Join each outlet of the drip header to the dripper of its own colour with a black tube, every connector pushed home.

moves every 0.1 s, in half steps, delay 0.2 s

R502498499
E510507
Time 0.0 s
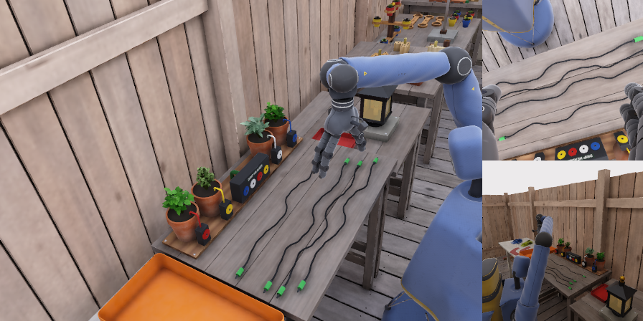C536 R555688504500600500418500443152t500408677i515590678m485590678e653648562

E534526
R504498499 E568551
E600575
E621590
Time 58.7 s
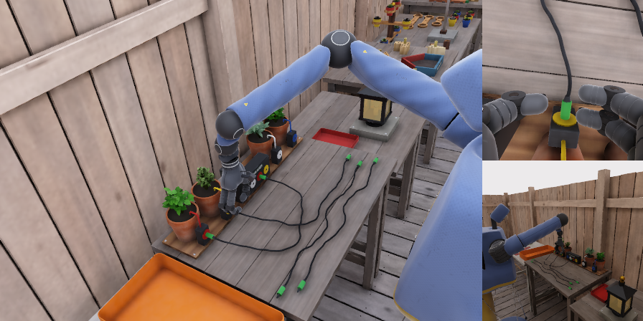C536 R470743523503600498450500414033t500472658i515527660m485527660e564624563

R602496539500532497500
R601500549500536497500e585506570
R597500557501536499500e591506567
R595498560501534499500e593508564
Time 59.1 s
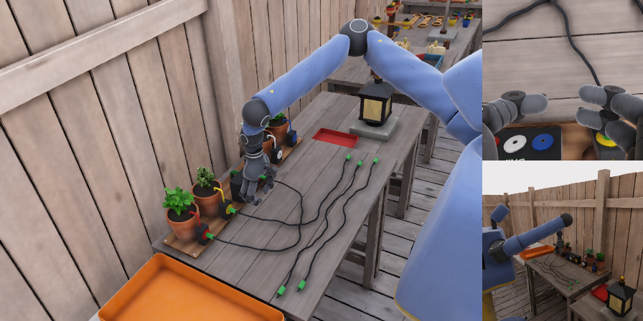C536 R494741532502600498430500429033t500472658i515527660m485527660e586622581

R592498563501534499500e594492551
R592498565500536497500e596470537
R591496564500536500500e599482537
R591496564501534499500e601504544
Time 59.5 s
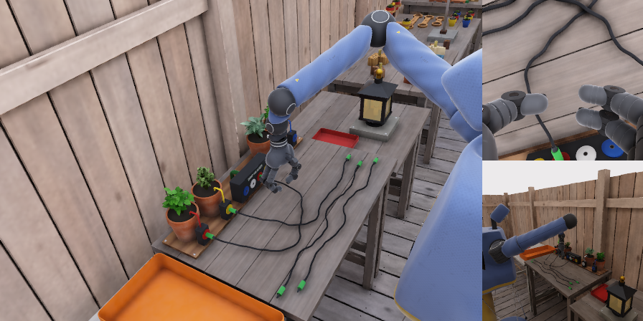C536 R512741544501600498416500446033t500472658i515527660m485527660e601621590

R592498565501534499500e602514542
R591498564501534499500e602514537
R591498564501536499500e606514532
R591498564501534499500e607516528
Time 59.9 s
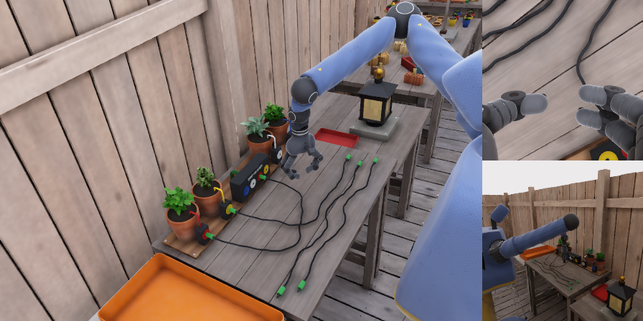C536 R532741559500600498405499470033t500472658i515527660m485527660e624619599

R589496563501534499500e604516522
R589496563501534499500e606518518
R589500563501534499500e605522515
R589506566501536499500e604528511
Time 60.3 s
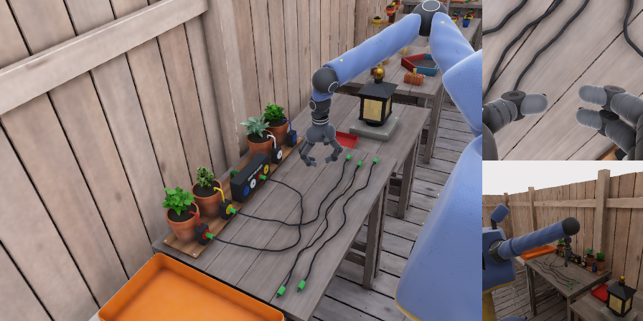C536 R551741573499600498400499496033t500472658i515527660m485527660e648622605

R586514566503536497500e600532510
R578530560503534497500e582538508
R560544553501534499500e561540507
R541550541501532499500
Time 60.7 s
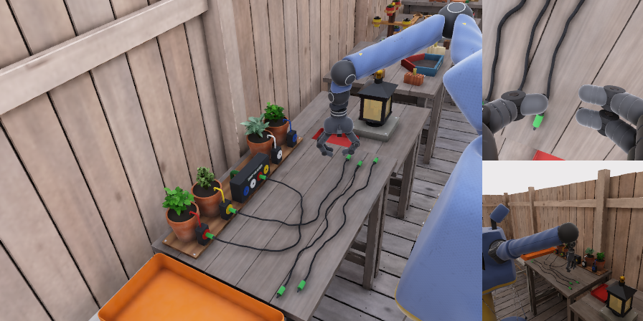C536 R570744588499600499402500522033t500472658i515527660m485527660e671627607

R528546529504530498500
R518538519504524498500
R512526511501514499500
R504510504500506500500
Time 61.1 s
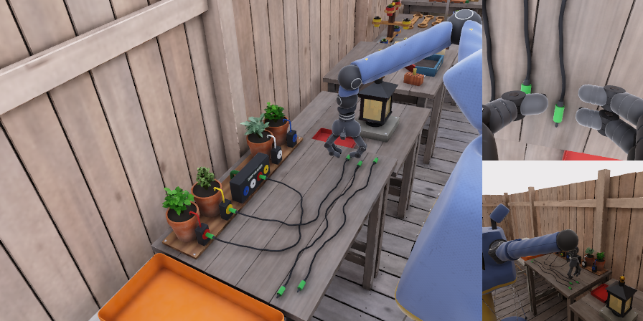C536 R579755597500600500411500545033t500472658i515527660m485527660e681636609

hold
hold
hold
hold
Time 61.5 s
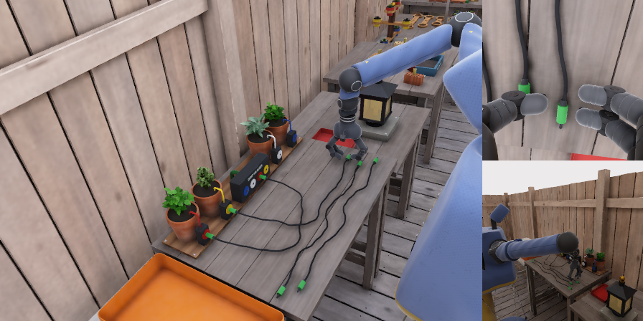C536 R580757598500600499412500548033t500472658i515527660m485527660e682638609

hold
R499496499
hold
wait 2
R503506503497496494500t500501499i500498499m500499499
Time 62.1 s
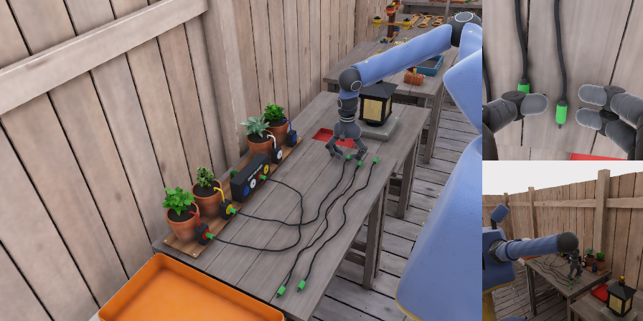C536 R580757598500600499412500548033t500472658i515527660m485527660e681638609

R506516511494492486500t500508497i500493498m500493498
R508524518492492485500t500502499i500498499m500498499
R508524518494494489500t500509497i500493498m500492498
R510520512497496494500t500500501i500499500m500499500e485506502
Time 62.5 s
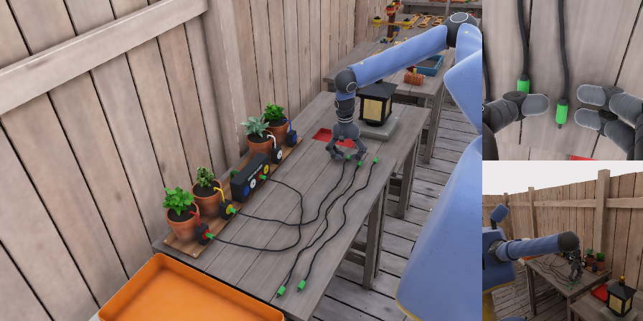C536 R580760600506600496411507544026t500475657i515524659m485524659e678638610

R509516508t500505498i500494498m500495498
R504506501t500495503i500503502m500503502
Rt500496502
R500498497m500504502
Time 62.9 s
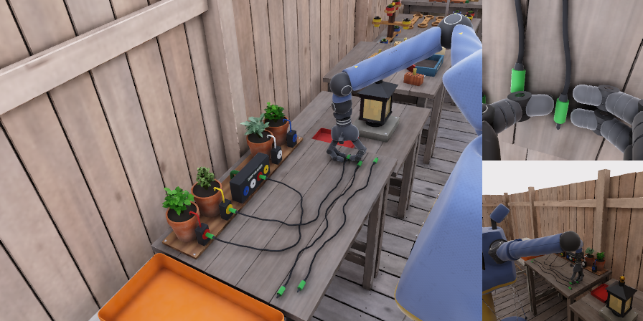C536 R582764603510599494410512542018t500479656i515520658m485520658e674639611

Ri500504502m500504502
Rt500505500i500498501m500498501
Rt500507500i500496501m500497501
R500502497t500506500
Rt500504500i500496501m500496501
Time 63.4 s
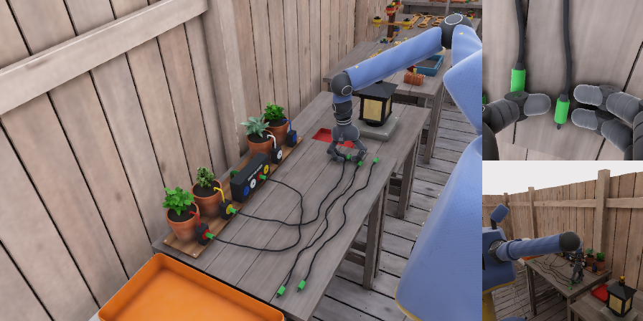C536 R582764603510599495410511542024t500475658i515522659m485522659e674639611

Rt500503500i500496501m500496501
Ri500496501
Rt500503500i500496501m500496501
Rt500498500i500496501m500496501
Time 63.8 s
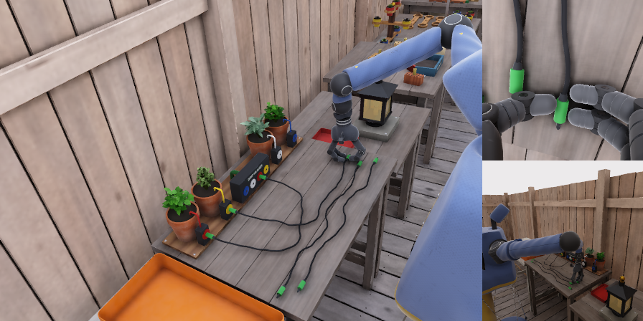C536 R582764603510599495410511542012t500482659i515517660m485517659e674639611

Ri500495500m500501501
R503504497i500495500
Ri500495500
Ri500495500
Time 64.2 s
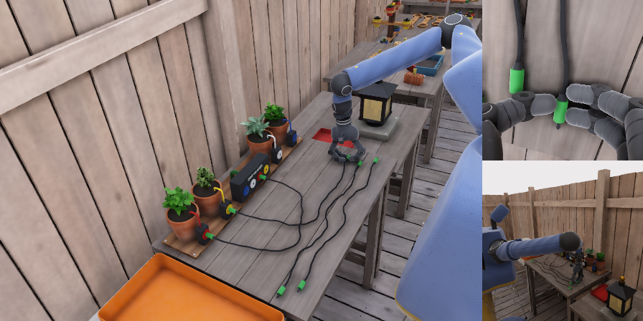C536 R582764603510599495410511542010t500481659i515513660m485514660e674639611

Ri500495500
Ri500495500
Ri500495500
Rt500507497i500497498m500498499
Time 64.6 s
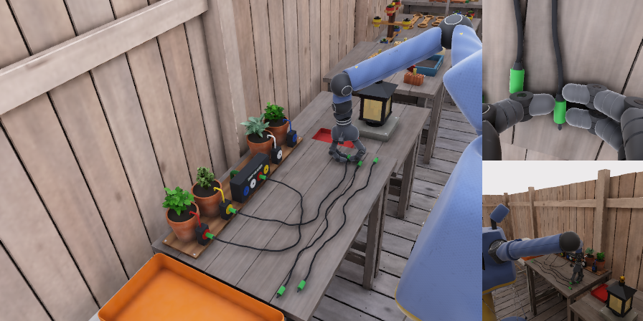C536 R582764603510599495410511542009t500480659i515508660m485514659e674639611

Rt500518491i500489493m500489495
Rt500526483i500482487m500482490
Rt500527481i500479485m500479488
hold
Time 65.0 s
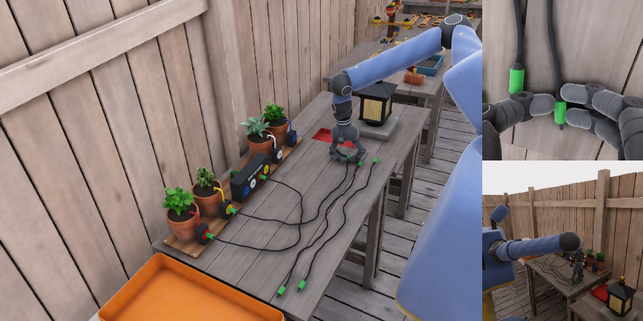C536 R582764603510599495410511542006t500482658i515507660m485514659e674639611

Ri500478486
R501498496
R501490496t500525483
R500476497
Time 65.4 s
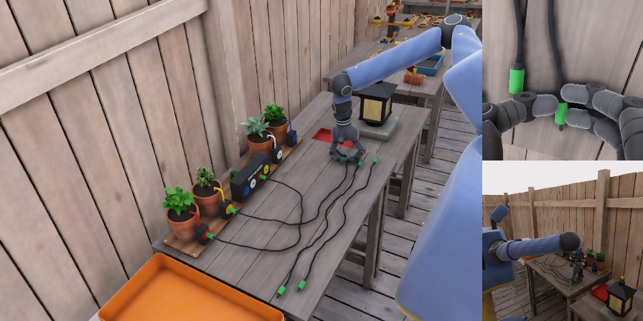C536 R582764603510599494410511542004t500484657i515507659m485513658e674639611

R498460496500496500500t500523485i500479487m500481490
R497448494501488501500t500521487i500481489m500483492
R487438491502478504500t500519488i500482489m500484492
R477434484503470506500e497462489
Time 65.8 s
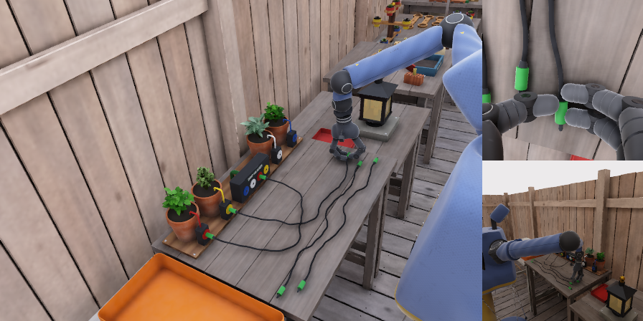C536 R582759603510599495409511540003t500484658i515508661m485513659e676636610

R456442474503466506500
R436452463502464507500t500517490i500484491m500486493
R423470457500464508500
R422486455500464508500e439490498
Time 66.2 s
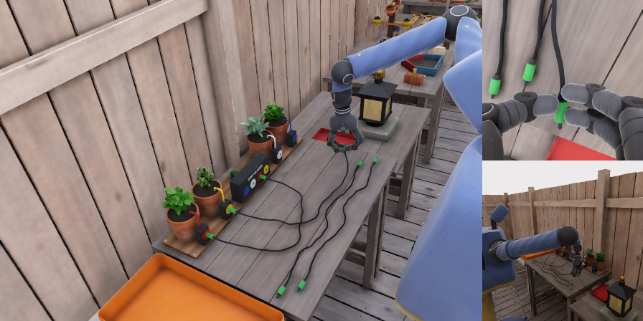C536 R575747599506600499402507519003t500484658i515507661m485513660e671628608

R422496455500464508500t500518488i500483489m500486492e433488496
R419496455500464508500t500519488m500485492
R419496453498464509500
R419498453498464509500t500520487i500482488m500484491e438504497
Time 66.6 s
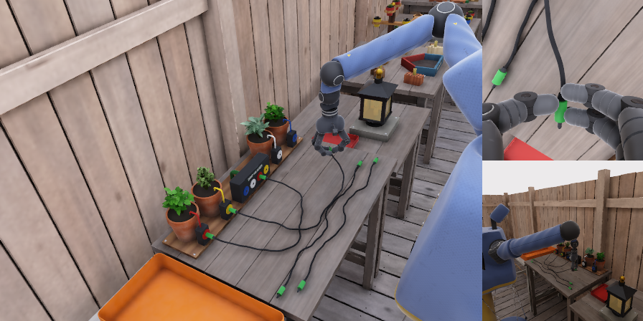C536 R560744591502600500400502495003t500484659i515507662m485513660e660626607

R417498454498464509500e437500494
R419496455498464509500i500481488e442500493
R419498455496464510500t500521486m500483490e442504493
R419500458496464510500e442508493
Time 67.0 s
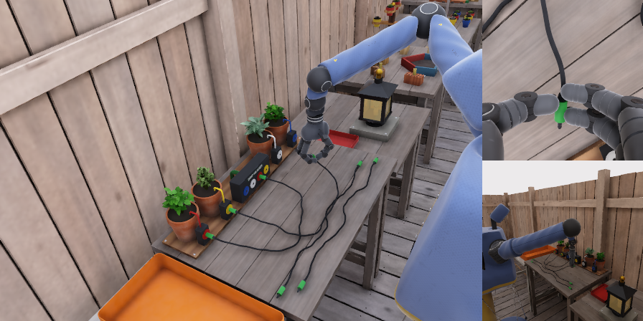C536 R542744582497600499405497468003t500484659i515507661m485513660e646624606

R419504464495466509500t500522485i500481487e440510491
R420510472495466509500i500480487m500482489
R427516485495464509500
R439522496496464507500t500523484i500479486m500481489
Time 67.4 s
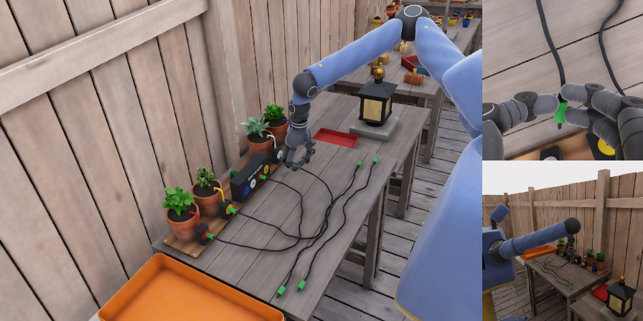C536 R525745573492600494417490445003t500484659i515507661m485513660e631624603

R451524506496466507500
R462520512495468506500t500524483m500480488
R475516510495476506500
R483510506499486504500i500478485
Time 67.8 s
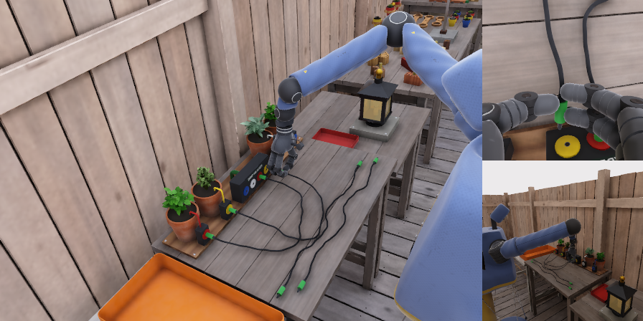C536 R511750572490599488435485425003t500484659i515507661m485513660e621628601

R492504503500494503500
Rt500522485i500480487m500482489e496500499
Rt500521486i500481488m500483490
R503498497
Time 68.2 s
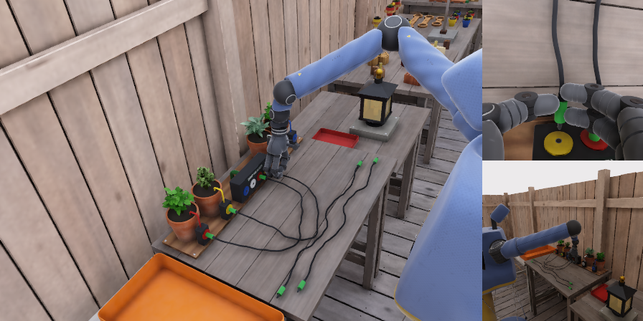C536 R506753574489598484446481418003t500484659i515507662m485513660e618630601

hold
hold
hold
R503498497
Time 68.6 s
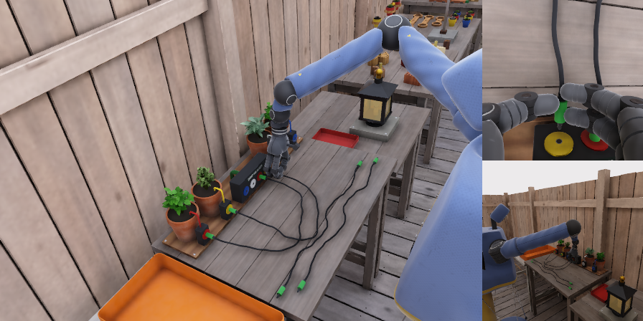C536 R507753574489598485446481418003t500484659i515507662m485513660e618630601

hold
hold
hold
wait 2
R496488499497500497500
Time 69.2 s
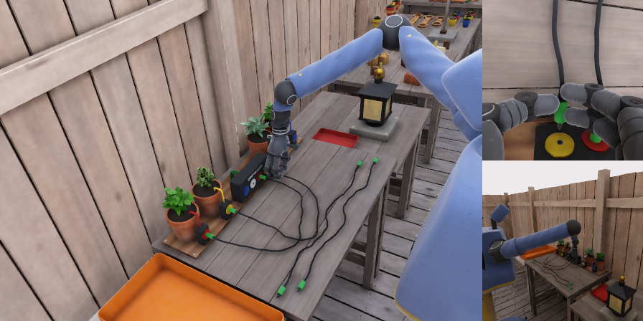C536 R507753574489598485446481418003t500484659i515507662m485513660e619630601

R490482502497500494500
R487486505m500483490
R483494506
R486496506
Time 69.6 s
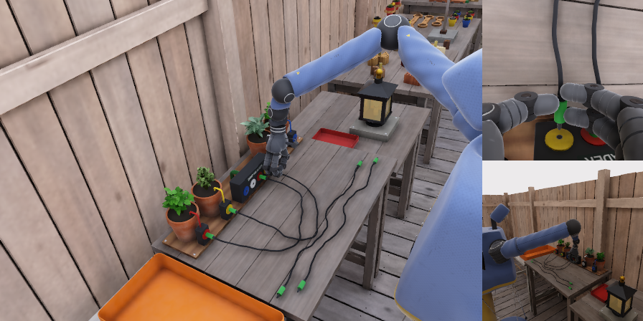C536 R506751575492598483445481418003t500484659i515507662m485512660e617629601

R487498505
R490498505
R492498503
Rt500524483i500479485m500481488
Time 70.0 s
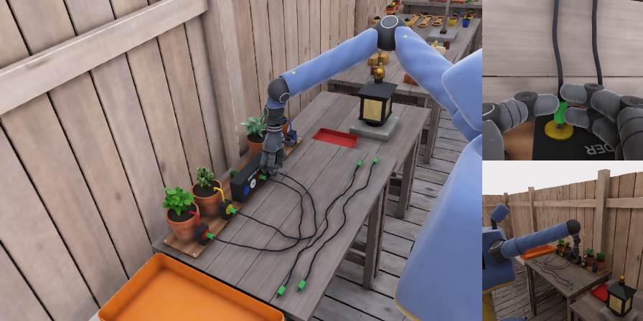C536 R503751576492598483445481418003t500484660i515507662m485512661e614630600

Rt500526481i500477484m500479487
Rt500528479i500475482m500477485
hold
R494496500
R492496503m500476485
R487496505
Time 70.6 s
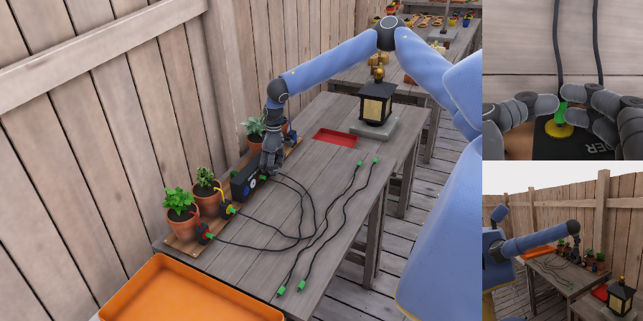C536 R502751577492598483445481418003t500485660i515507662m485512661e614630599

R482494508
R476494511
R478496512500494500500t500529478i500474481m500476484
R481494512500486503500
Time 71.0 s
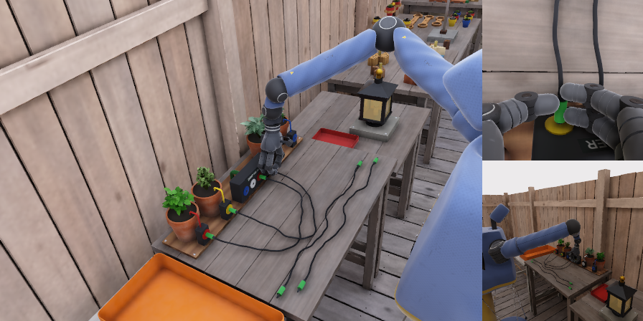C536 R501751578492598483445481418002t500484660i515507662m485512661e612630599

hold
R482494511501496501500
hold
R481494509
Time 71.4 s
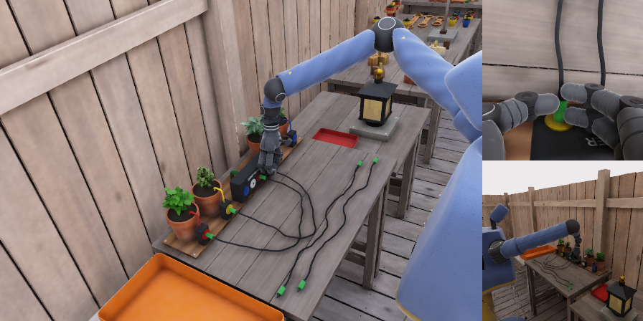C536 R501751578493598482450481416002t500485660i515507663m485512661e611630598

R482494508
R492494503e500494497
R500494497e506492500
R503494494
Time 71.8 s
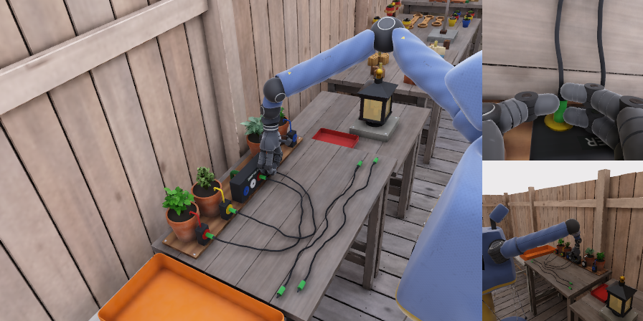C536 R501751578493598482450481416002t500485660i515507663m485512661e610630598

R504494493
hold
hold
hold
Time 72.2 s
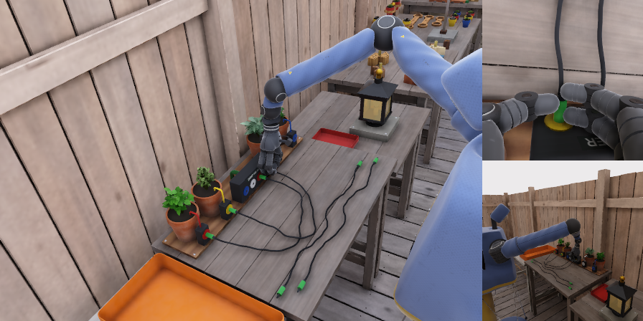C536 R501751578492598483450481415002t500484660i515507662m485512661e612629599

R500496494t500526480i500478483m500479486
R498496496t500513490i500494492m500493493
Rt500494497i500513497m500509498
R500496497t500488499i500518498m500515499
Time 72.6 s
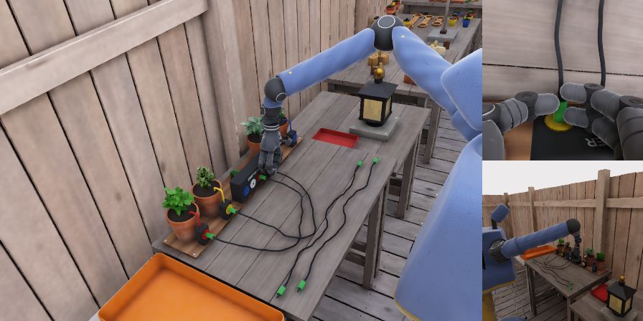C536 R501751578493598482450481415002t500484660i515506662m485512661e612629598

Rt500486500i500520499m500516500
Ri500513500m500510501
Rt500497500i500505500m500503500
hold
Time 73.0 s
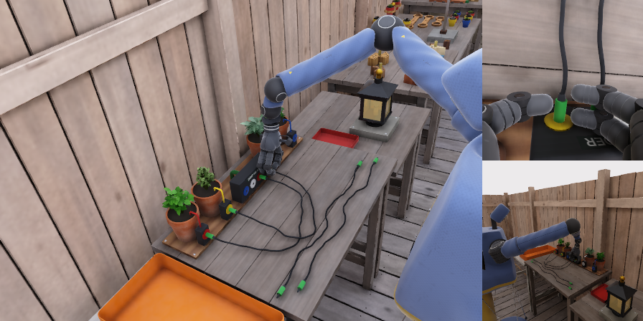C536 R501751578493598482451481415025t500475659i515522660m485524660e612629598

hold
R501488496
R504476496
R514468494500502500500
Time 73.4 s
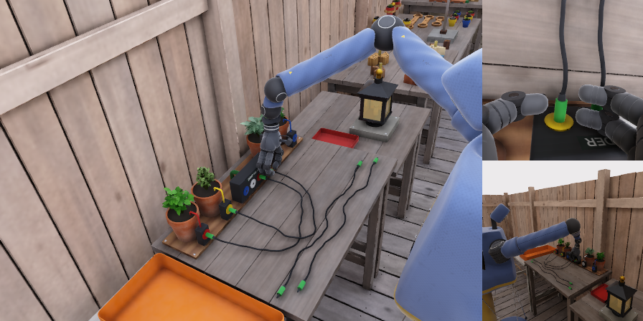C536 R501751578493598482451481415033t500472658i515527660m485527660e612629598

R525464493500504500500
R541466494501512499500
R555472493503522497500
R569482496503530497500e567494518
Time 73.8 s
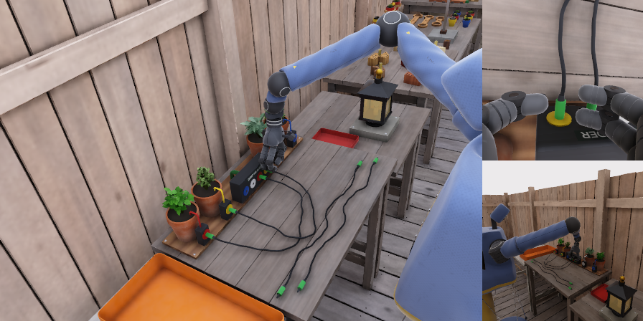C536 R505744578492598483449481416033t500472658i515527660m485527660e616626599

R579488497503534497500e573496518
R585494496504536496500
R586496498504538496500
R586496498504538496500
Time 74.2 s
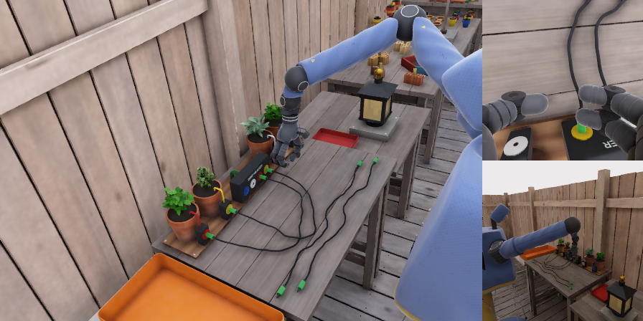C536 R520741577490599487431484430033t500472658i515527660m485527660e631624603

R588496496503538494500
R588498496503538494500e573506510
R586498498503536494500e572504507
R585496496503536494500e571506505
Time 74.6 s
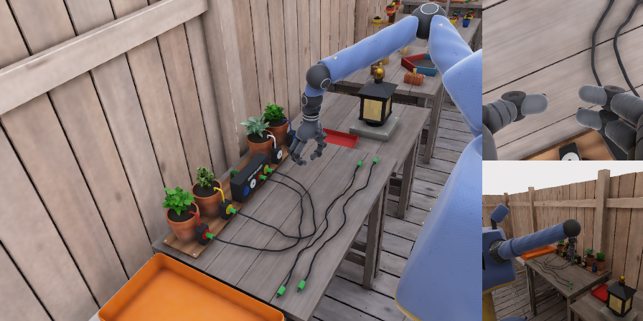C536 R539741577490599493413487452033t500472658i515527660m485527660e648625606

R585498496503538494500e574508505
R586498498501538493500e571510503
R585498499500536494500e571512500
R585502499500536494500e571516500
